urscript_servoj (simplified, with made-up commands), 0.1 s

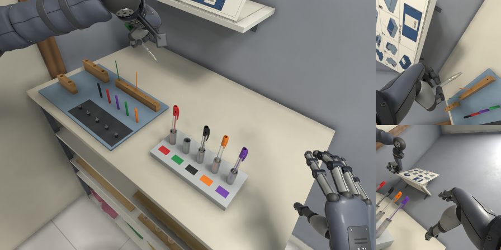R joints 11 61 -39 94 26 38 30, 541 -254 180, 67 61 -43, 32 28 90, 96, tips 15 -12 123, 21 106 124, 4 106 125, -13 107 122, -28 104 102. L joints 57 35 -52 102 14 -100 31, 617 267 248, 7 51 -86, -100 -2 -9, 0, tips 18 -35 106, 19 -54 108, 6 -44 65, -10 -42 57, -22 -42 52. Torso joints 815. Base. Camera 214 -182 553, 58 38 -72, 61 -79 8
right: servoj([0.1961, 1.0668, -0.6866, 1.6360, 0.4567, 0.6633, 0.5229])
right: rq_move(0)
right: set_thumb([0.015, -0.012, 0.123])
right: set_index([0.021, 0.106, 0.124])
right: set_middle([0.004, 0.106, 0.125])
right: set_ring([-0.013, 0.107, 0.122])
right: set_little([-0.028, 0.104, 0.102])
left: servoj([0.9927, 0.6184, -0.9160, 1.7817, 0.2505, -1.7416, 0.5470])
left: rq_move(255)
left: set_thumb([0.018, -0.035, 0.106])
left: set_index([0.019, -0.054, 0.108])
left: set_middle([0.006, -0.044, 0.065])
left: set_ring([-0.010, -0.042, 0.057])
left: set_little([-0.022, -0.042, 0.052])
set_torso([0.815])
set_base([0.000, 0.000, 0.0000])

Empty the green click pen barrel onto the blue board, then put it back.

left: servoj([0.9583, 0.6353, -0.8659, 1.7424, 0.2257, -1.7272, 0.6454])
left: set_thumb([0.018, -0.038, 0.104])
left: set_index([0.020, -0.050, 0.106])
left: set_ring([-0.011, -0.042, 0.057])
left: set_little([-0.021, -0.042, 0.052])
set_base([0.000, 0.000, -0.0001])
